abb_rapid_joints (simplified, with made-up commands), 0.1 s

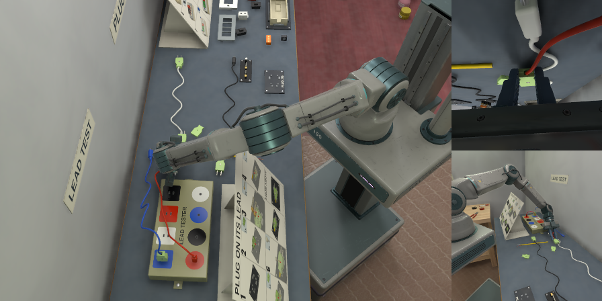R joints 1 73 -38 83 -4 46 -64, 485 -351 26, -45 -51 -73, 75 -66 0, 20. Torso joints 598. Base. Camera 844 381 1238, -32 -44 -84, -80 60 -1
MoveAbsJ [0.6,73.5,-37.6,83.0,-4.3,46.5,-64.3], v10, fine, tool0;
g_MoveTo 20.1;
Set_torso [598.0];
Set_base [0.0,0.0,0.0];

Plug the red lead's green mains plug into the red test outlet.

MoveAbsJ [2.6,67.8,-35.3,86.1,-3.4,44.5,-67.6], v300, fine, tool0;
g_MoveTo 1.0;
Set_base [-0.1,0.0,0.0];
